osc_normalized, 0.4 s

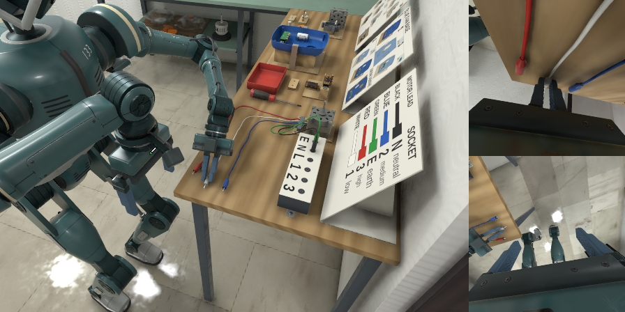R 412 -128 242, 0 0 -100, 0 -100 0, 110. L 394 112 16, 12 -66 -74, 98 18 0, 12. Base. Camera 725 -427 730, -29 64 -71, 90 43 1

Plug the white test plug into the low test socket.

[0.000, 0.000, 0.000, 0.000, 0.000, 0.000, -1.00, 0.051, 0.027, 0.157, 0.193, -0.069, -0.097, 1.00, 0.000, 0.000, 0.000]
